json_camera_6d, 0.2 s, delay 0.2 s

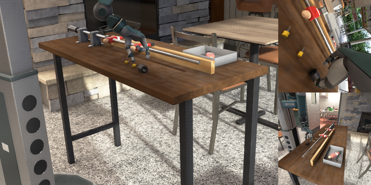R 5 -143 1505, 26 97 -4, 88 -21 43, 32, tips 15 15 124, 15 79 126, 6 44 75. Base. Camera 442, -6 -94 -34
{"arm": {"position": [0.005, -0.143, 1.505], "rotation": [-0.409, 0.149, 0.900, 0.876, -0.213, 0.433], "gripper": 0.032, "thumb": [0.015, 0.015, 0.124], "index": [0.015, 0.079, 0.126], "middle": [0.006, 0.044, 0.075]}, "base": [0.000, 0.000, 0.000]}

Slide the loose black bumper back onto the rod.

{"arm": {"position": [0.007, -0.134, 1.505], "rotation": [-0.400, 0.148, 0.904, 0.881, -0.211, 0.425], "gripper": 0.032, "thumb": [0.015, 0.014, 0.124], "index": [0.015, 0.079, 0.126], "middle": [0.006, 0.044, 0.075]}, "base": [0.000, 0.000, 0.000]}
